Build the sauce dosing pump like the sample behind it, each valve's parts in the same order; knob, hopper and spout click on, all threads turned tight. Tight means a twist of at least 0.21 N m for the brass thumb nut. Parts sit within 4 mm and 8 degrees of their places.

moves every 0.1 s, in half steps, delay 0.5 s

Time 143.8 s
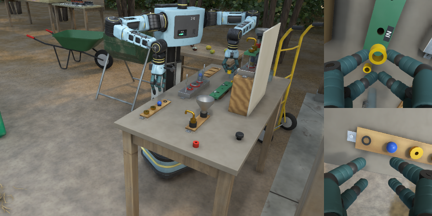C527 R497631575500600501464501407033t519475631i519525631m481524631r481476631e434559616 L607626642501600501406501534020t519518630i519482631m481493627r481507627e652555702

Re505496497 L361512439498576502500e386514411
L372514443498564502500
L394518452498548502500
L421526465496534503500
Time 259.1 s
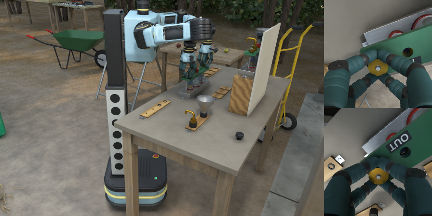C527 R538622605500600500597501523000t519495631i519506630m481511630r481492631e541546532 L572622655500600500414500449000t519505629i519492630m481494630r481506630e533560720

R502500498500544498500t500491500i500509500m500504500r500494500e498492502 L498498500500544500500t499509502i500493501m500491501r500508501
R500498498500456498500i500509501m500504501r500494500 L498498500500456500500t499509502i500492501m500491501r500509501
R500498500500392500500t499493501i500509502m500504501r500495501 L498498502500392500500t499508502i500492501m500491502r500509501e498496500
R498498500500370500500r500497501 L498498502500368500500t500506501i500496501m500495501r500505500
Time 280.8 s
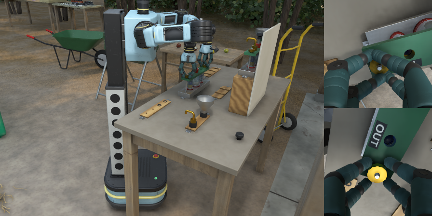C527 R539622605500600500600500491016t519484631i519516631m481516631r481483632e541548531 L572622655500600500424500435000t520498625i519490631m481506625r481513632e533559721

R500502498500414500500t499506500i500494500m500495500r500505500
R502500498500456500500t499500500i500499500m500495500r500501500
R500502498m500495500
Rt499505498i500492497m500495498r500507497
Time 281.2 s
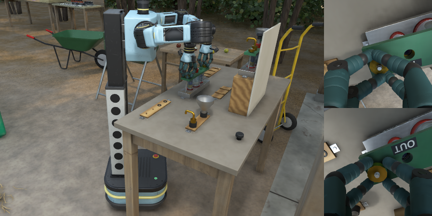C527 R539622605500600500576500565010t519487631i519513631m481514631r481487631e541549531 L572622655500600500424500435000t520498625i519490631m481506625r481513632e533559721

R500506498t500514494i500480491m500485492r500519491
R500508498t500521489i500470483m500476484r500528484
Rt500522487i500471481m500472481r500527483
Rt499520488i500473482r500525484
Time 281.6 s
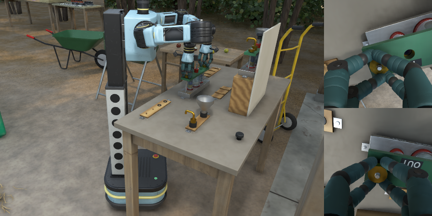C527 R539622605500600500537500593004t519491632i519511632m481509631r481489632e541549531 L572622655500600500424500435000t520498625i519490631m481506625r481513632e533559721

Rt499519489i500474483m500475483r500520487
Rr500521485
hold
R500504498500506498500
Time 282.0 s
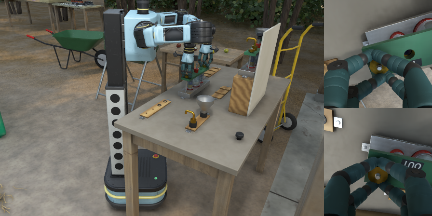C527 R539623605500600500537500593000t519494630i519505630m481505630r481496629e541549531 L572622655500600500424500435000t520498625i519490631m481506625r481513632e533559721

R500504500500528498500
R500504500500554498500
R500504500500574498500r500521486
R500504500500580498500m500473482e501498504
R500504500500582498500i500473482
R500504500500580500500
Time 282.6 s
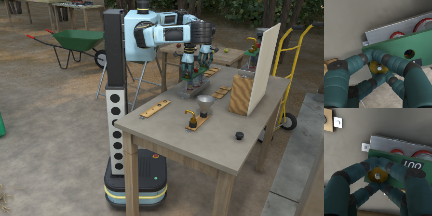C527 R539623605500600500537500593000t520494630i519505630m481504629r481499628e541549531 L572622655500600500424500435000t520498625i519490631m481506625r481513632e533559721

R500504500502566500500r500519487
R500504500502548500500t499520489i500474482
R500504500500536498500
R500504500500532500500
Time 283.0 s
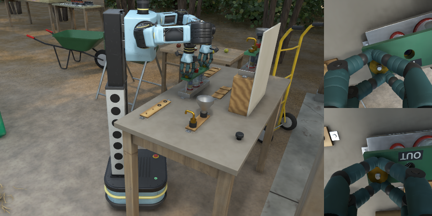C527 R539623605500600499567500574000t520494630i519505630m481506630r481500627e541549531 L572622655500600500424500435000t520498625i519490631m481506625r481513632e533559721

R500504500500532500500
R500500500500496500500 L500500500500500500500
Rm500470481
hold
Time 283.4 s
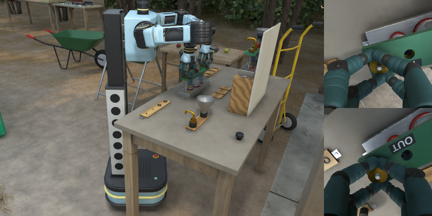C527 R539623605500600500590500544000t520494630i519504630m481507630r481501627e541549531 L572622655500600500424500435000t520498625i519490631m481506625r481513632e533559721

hold
hold
R500498500m500473482 L500498500t499492496i500532480
R500496500t499513493i500482489m500480488r500512493 Lt499498499i500524487m500507496r500474486
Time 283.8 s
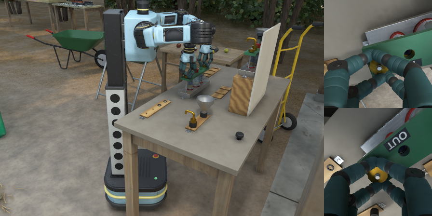C527 R539623605501600500595500532000t520494630i519504630m481508630r481501626e541549531 L572622655500600500424500435000t520498625i519490631m481506625r481513632e533559721

Rt499500498i500498497m500496496r500497500 L500496500t499509503i500508495m500491503r500490495
R500492500t499491501i500510501m500508501r500485504 L500492498t499517505i500495499m500480506r500502499
R498480500t499491501i500512501m500511501r500483504 L498482498t499517505i500494500m500478507r500503499
R499466496t499492501i500514502m500512502r500482505 L496472501t499516505m500476507
R500460480500498500500t499491501i500514501m500509501r500480503 L491462518500498500500t499515505m500480506
R507462456500496500500t499495500i500506500m500505500r500489501 L487458544500492500500t499505501m500494501
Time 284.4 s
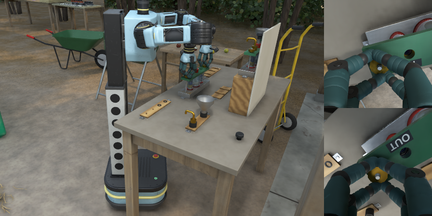C527 R539623605500600500593500538000t520494630i519505630m481507630r481500627e541550531 L572622656500600500424500435000t520498626i519490631m481506625r481513632e533559721

R519476416500490500500t500498500i500501500m500502500r500498500 L479468586500478500500t499500500i500499500m500501500
R531492383498484500500r500503500e423510393 L474484622500466500500t499497499
R534506360498476500500e400520384 L471494645500454500500
R534510350498470500500e385530389 L466498654502450502500
